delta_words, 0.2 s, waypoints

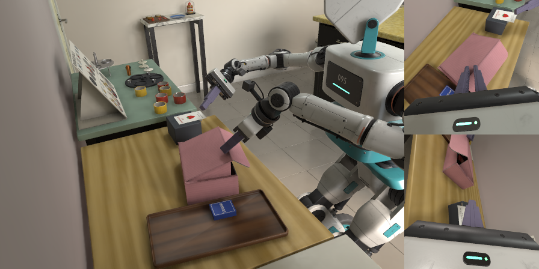R -39 551 1201, -51 30 -80, -58 -81 6, 0. L 32 529 857, -54 75 39, 58 0 81, 14. Base. Camera 673, -4 49 87, 100 8 0

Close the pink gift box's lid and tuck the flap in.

R left 10 up 1 near 20 tipnear 4 cw 5 tipright 7 L up 1 B500500500
